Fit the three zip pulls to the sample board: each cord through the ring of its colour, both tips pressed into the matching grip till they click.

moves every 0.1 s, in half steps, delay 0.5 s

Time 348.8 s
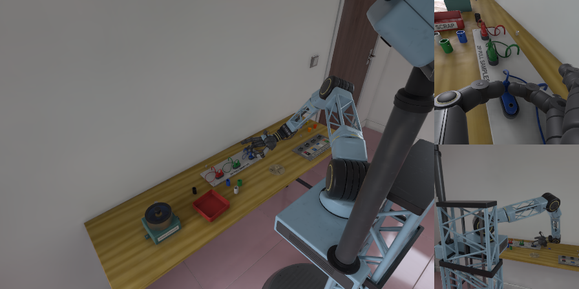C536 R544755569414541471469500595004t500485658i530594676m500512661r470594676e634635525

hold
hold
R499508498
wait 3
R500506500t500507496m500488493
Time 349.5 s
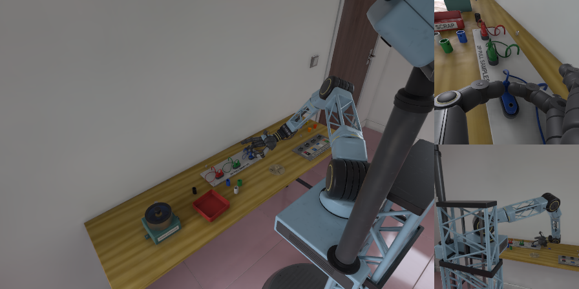C536 R544755569414541471468500595004t500485658i530594676m500512661r470594676e634635525

R500504500t500500501m500499500
Rt500499500m500501500
R500502500
Rt500498499m500502500
R500500500499500498500i500502499m500502500r500502499
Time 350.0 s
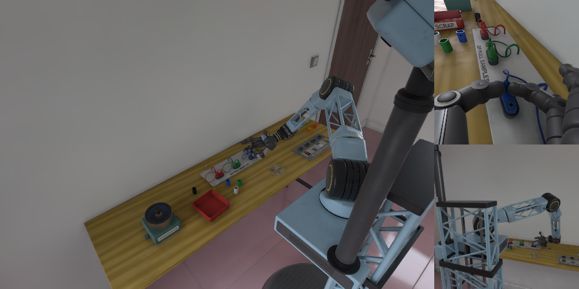C536 R544755568414541472469500595004t500485658i530594676m500512661r470594676e634635525

R497496499502500492500t500495500m500505500
R497492499508500483500t500497500r500503499
R497486499515498469500r500503499e466420484
R496484498522498457500i500511494r500512494e439392475
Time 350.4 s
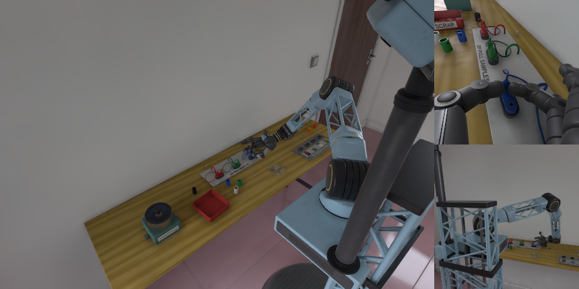C536 R544755569414542472469499595005t500484659i530594676m500513661r470594676e634635525

R494486499527496449500i500516491m500500499r500519489e406380468
R492490498528494444500i500522487r500520488e390386462
R493492497529494441500i500517489r500517488e393402460
R496492498528494444500i500513491r500511492e392418458
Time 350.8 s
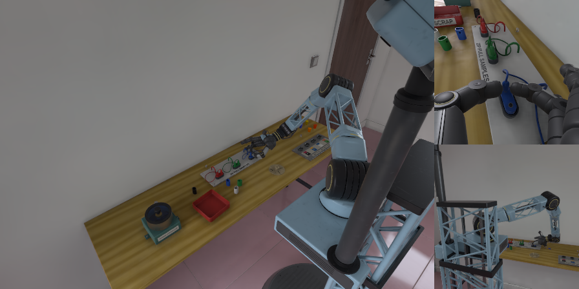C536 R544755569416547473468499595012t500481658i530596675m500516661r470595676e632630524

R496492500524494449500i500507494e390436459
R493494500519494456500r500504497e388454463
R494496499517494460500i500502498r500502498e385464462
R496496498517494460500e386472460
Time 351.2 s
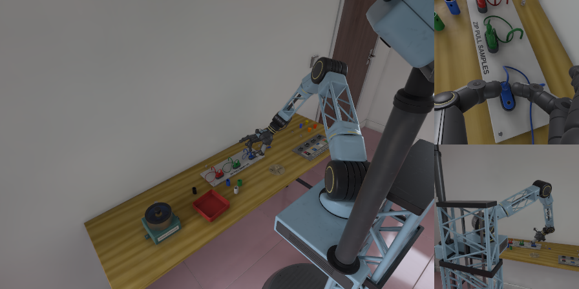C536 R543753568439577482465493593014t500480658i530611667m500517661r470613666e616608518

R496496498515494461500i500501499r500501499e387482459
R497496499511496469500r500504497e409490466
R498498501505498482500
Rr500502498
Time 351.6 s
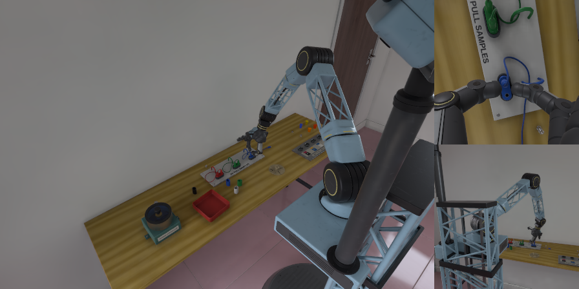C536 R543752568470595496459491591014t500480658i530623658m500517660r470624658e595594510

hold
hold
hold
R498500497t500502500m500498500
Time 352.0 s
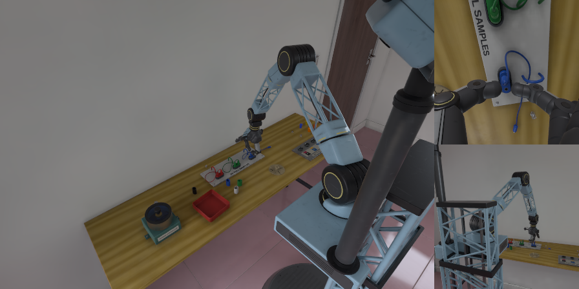C536 R543751568494600505453493588014t500480658i530624657m500517660r470623659e575589503

R494500494t500505500m500495500
Rm500495500
Rt500505500m500494500
Rt500504500m500494500
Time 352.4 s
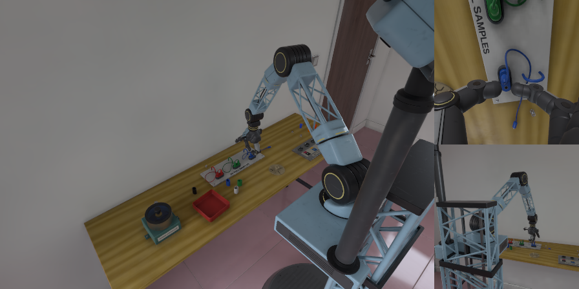C536 R543752569497600506453493588014t500480658i530624657m500517660r470625657e572589502

Rt500504500m500494500
Rt500504500m500494500
Rt500504500m500494500
R500502500t500505499m500494499
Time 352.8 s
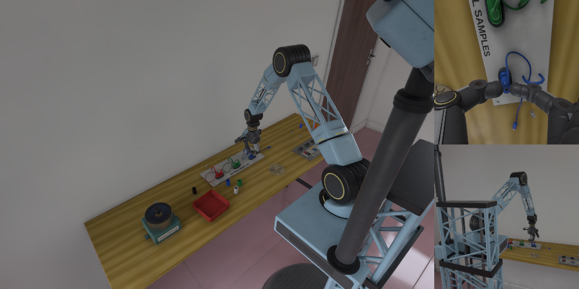C536 R542752568497600506453493588007t500484658i530624657m500514660r470625657e571589501

R500504500t500500499m500497498
R500512500t500506496i500497503m500490493r500497503
R501518497t500510493i500493506m500482488r500493506
R501522497t500514492i500493506m500477485r500493506
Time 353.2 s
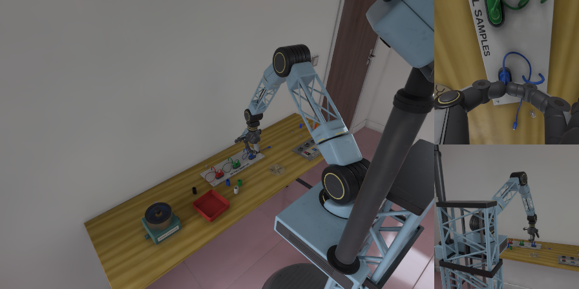C536 R542752568497600506453494588000t500488659i530624657m500508661r470625657e571589501

R501528497500500500500i500492506r500492506
R501532497i500492506r500492506
R502528499i500492506r500492506
R501528497i500492505m500478487r500492505
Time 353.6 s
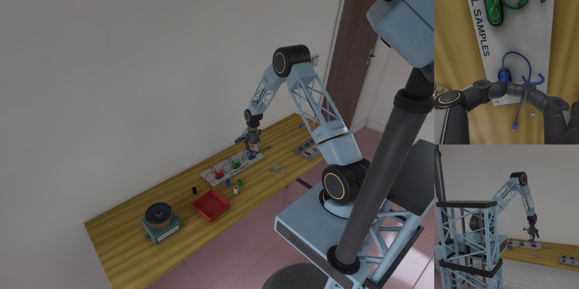C536 R542752568497600506453493588000t500488658i530624658m500507661r470624658e571590502

Ri500492505r500492505
Ri500492505r500492505
Ri500492505r500492505
Ri500492504r500492504
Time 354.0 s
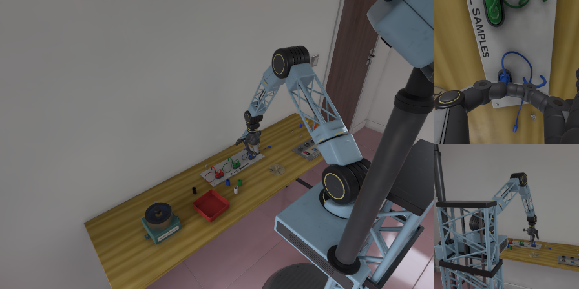C536 R542754568497600507453493588000t500489656i530614666m500507659r470614665e571591503

R501520497
R501512497
R501506497i500496502r500496501
R501500497
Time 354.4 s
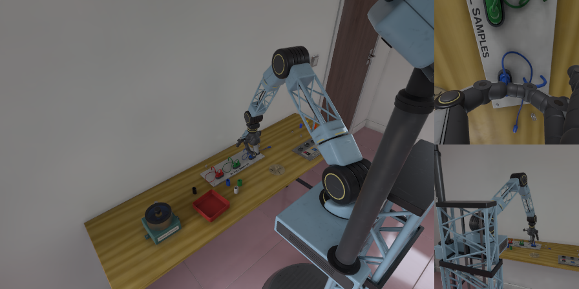C536 R542754568497600507453493588000t500489656i530605672m500508659r470605672e571591503

R500496500i500497501r500497501
R500494500t500513492
Rm500477485
hold
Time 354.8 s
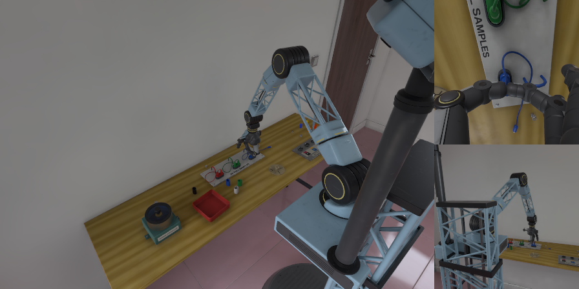C536 R542754568497600506453493588000t500489657i530598675m500508659r470598675e571591502

hold
Ri500501500m500478485r500501500
Rt500508494i500508496m500485489r500508496
Rt500499498i500517491m500499496r500517491
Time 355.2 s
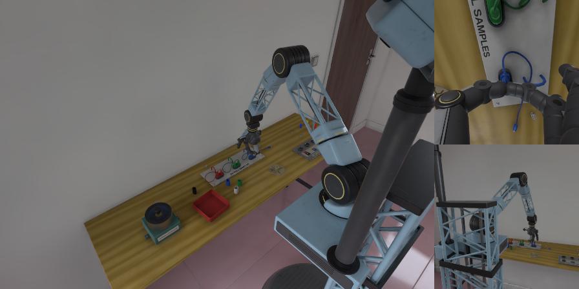C536 R542753568497600506453493588000t500489658i530594676m500507661r470594676e571590502

Rt500492500i500526484m500509498r500523487
Rt500492499i500521486m500511499r500518489
Rt500492500i500515489m500511500r500515489
Rt500496500m500505501
Rt500499500r500506495
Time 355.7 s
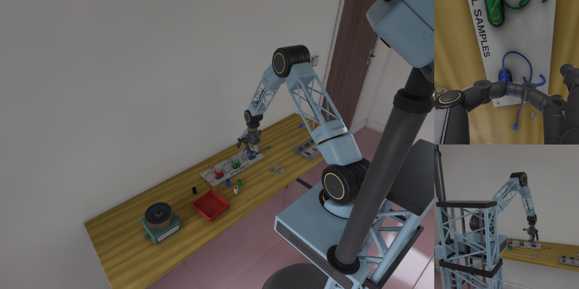C536 R542753568497600506453493588000t500488658i530598675m500507661r470598674e571590502

R500498500i500504496
R500488500
R505478504
R520476516502504496500i500504496
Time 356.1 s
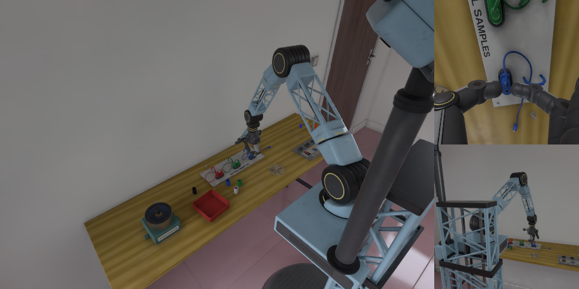C536 R542753568497600506453493588014t500480658i530621661m500517659r470621660e571590502

R539482534503508493500i500503497
R561498553505512492500
R581516569507514488500
R588524574507516486500
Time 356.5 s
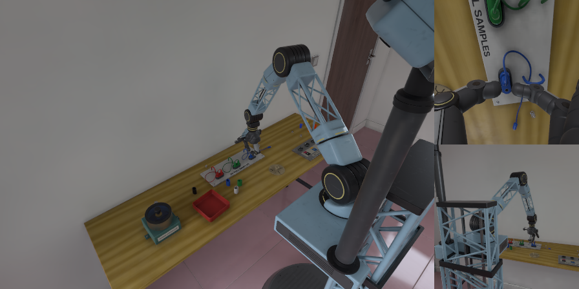C536 R542751568497600506453493588014t500480657i530622660m500518660r470624658e571589501

R587524572507516486500i500503497
R586522570510516486500
R581522567510514489500
R558518548508510490500i500503497
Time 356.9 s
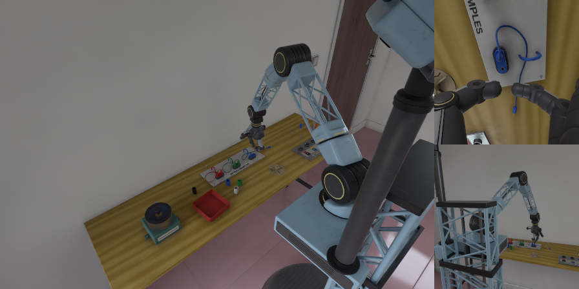C536 R553749577502600509459493591014t500480658i530621661m500518660r470624658e572589501

R537510531506506494500
R514504515505502497500i500503497
R508502505i500506494
hold
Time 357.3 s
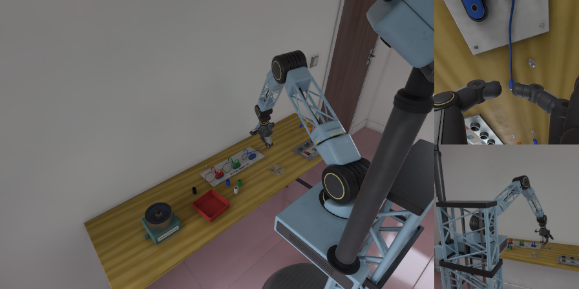C536 R571754592513598513469492595014t500480658i530619662m500518660r470624658e571598507

hold
R496508498506498494500
R492516495513496487500
R488524493517492479500e413522476
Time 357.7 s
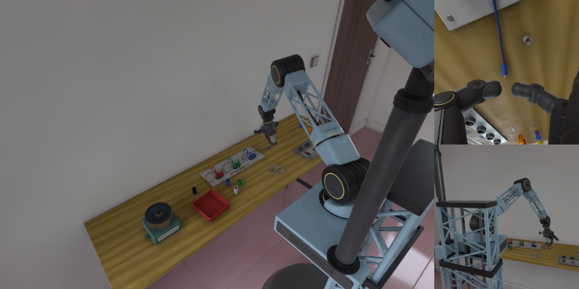C536 R578756598517597516473489596014t500480658i530618663m500518660r470624658e571603510

R487528494523490476500e397534469
R492530495519492481500e406538473
R493524497511496488500e433534481
R497518499
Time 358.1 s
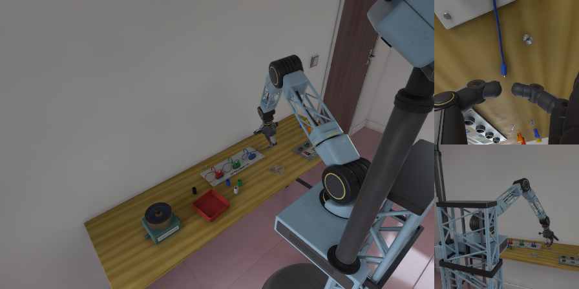C536 R578757598519596519471487595014t500480658i530619662m500518660r470624658e569603510

R500516500
R500510500
hold
hold
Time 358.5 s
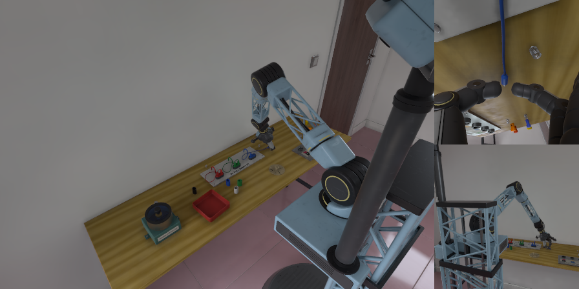C536 R577763598531590532464480591014t500480658i530619662m500518660r470624658e551609505

hold
hold
Rt500504500m500496500
Rt500505500m500495500
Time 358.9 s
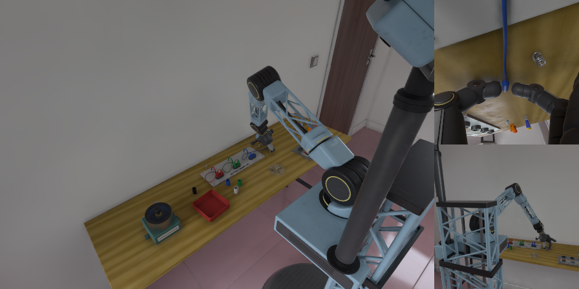C536 R576766598532589533464479591014t500480658i530619662m500518660r470624658e547613504

Rm500495500
Rt500504500m500495500
Rt500503500m500495500
Rt500499500m500499500
R500502500t500500499i500504497m500497498r500499501
Ri500501499r500496503
Rt500502499i500499500m500496498r500495504
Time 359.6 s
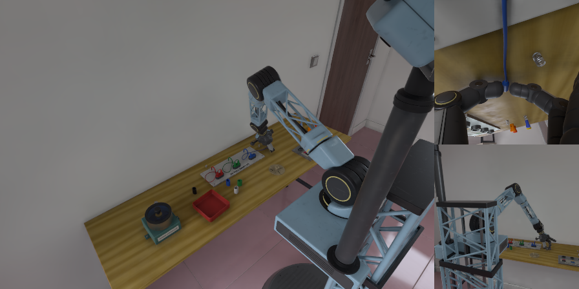C536 R576766598532589533463479591006t500484658i530619662m500514660r470624658e546613504

Ri500497502r500495504
Ri500494504r500493505
Ri500493505r500493505
hold
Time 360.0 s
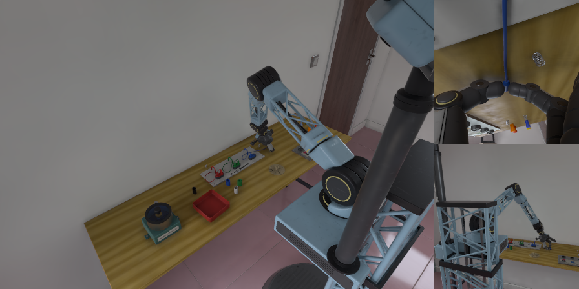C536 R576766598532589533463479591005t500484658i530619662m500512661r470624658e546613504

Ri500496503r500496503
R500496500
R500490500
R500480500
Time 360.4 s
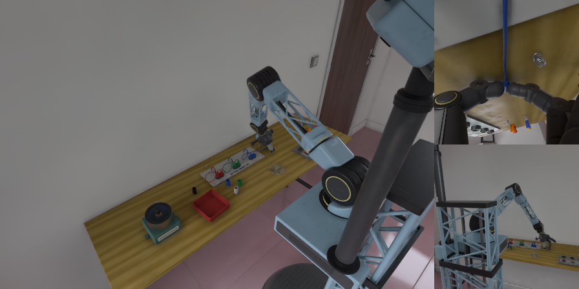C536 R576766598532589533464479591004t500484658i530617663m500512660r470618663e546613504

R502470499
R500470500
R500478500
R499488498
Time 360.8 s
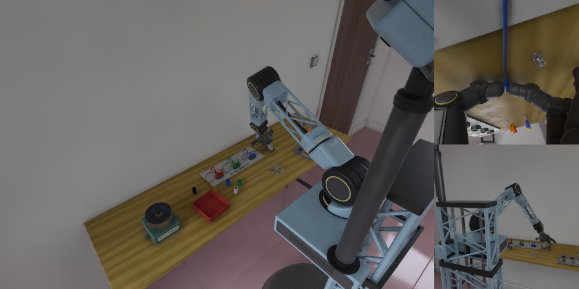C536 R576766598532589533464479591004t500484658i530611667m500512660r470612667e546613504

hold
hold
hold
R496500498494498509500
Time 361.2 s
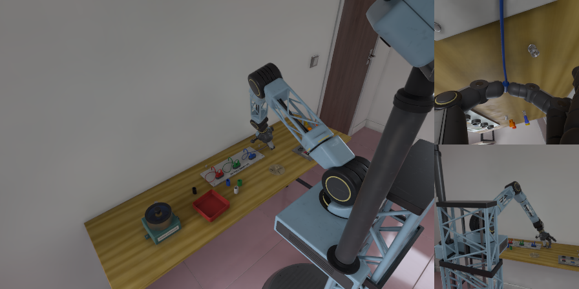C536 R576760598532589533463479591004t500484658i530611668m500512660r470611668e547609503

R491496494489498519500t500506497m500492496
R491492494486498526500t500510495i500498501m500486492r500498501
R485492491482496528500t500514492i500493504m500480487r500495503e615468530
R481492493482496531500i500492505r500493504e616476528
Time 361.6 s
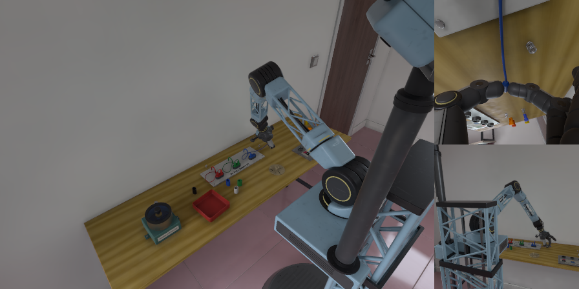C536 R576759597532589533463479591004t500484658i530611668m500512660r470611668e548608502

R483492492481496534500i500492505m500479487r500492505e618486528
R483490492481496536500i500492504r500492505e620494527
R482490490479496537500i500493503r500493504e617504526
R479490490477496541500e612514525
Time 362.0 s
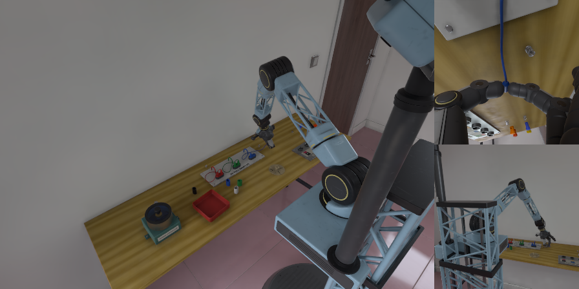C536 R575758596522594528465481592004t500484658i530611668m500512660r470610668e562602506

R476488489474494548500i500496502e611530528
R472486487471494555500e608546530
R470484486469494558500t500514491r500498501e613564531
R469486485468494561500e614582533
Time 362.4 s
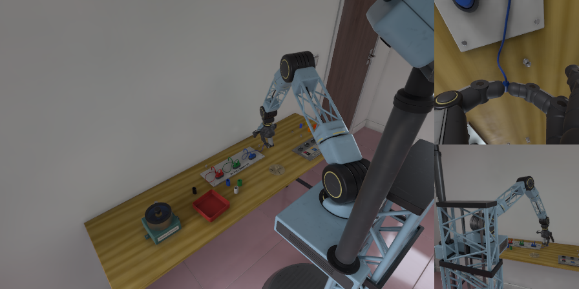C536 R570757594500599515465486593004t500485658i530601673m500512661r470602673e584599512

R470486484468494564500
R470484484468494564500
R471488485471496559500
R475494487474496552500
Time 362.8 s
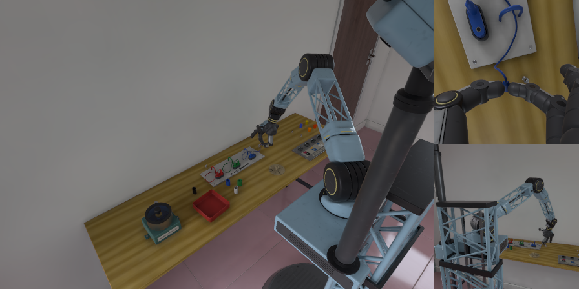C536 R564754591469595496465492593004t500485659i530596676m500512661r470598675e605604517

R482504490480498539500
R491512494489500524500
R495510496496500512500
hold
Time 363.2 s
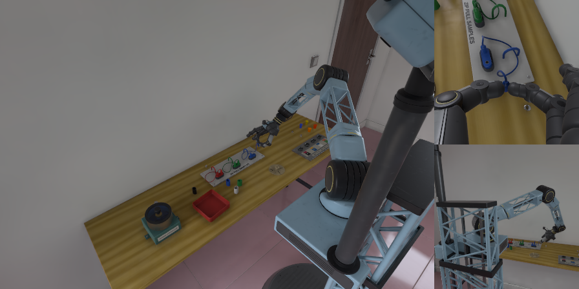C536 R557750587433570474462498593004t500485658i530595676m500512661r470597676e626623523

hold
hold
hold
R497500492
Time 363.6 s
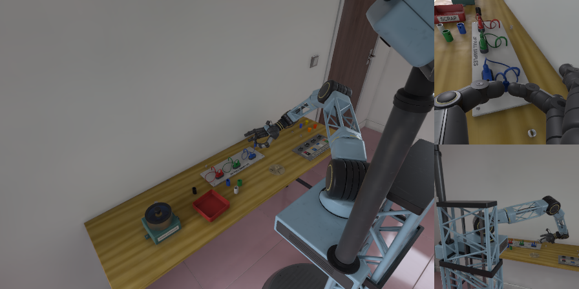C536 R553750585418546465461500592004t500485658i530595676m500512661r470596676e634642526

R495500482
R491498468498500501500
R490498459
R489500457
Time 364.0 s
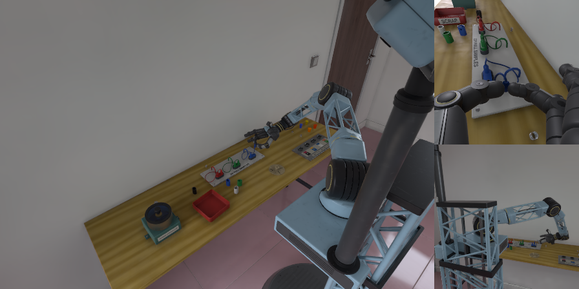C536 R553751585417544465461499592004t500485658i530595676m500512661r470596676e635643527

R490502463
R494508476
R498510489
R499510498
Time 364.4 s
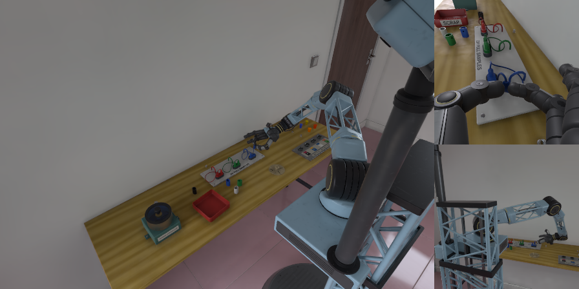C536 R551751580417543465461500592004t500485658i530595676m500512661r470596676e636641526

R500510500
hold
hold
hold
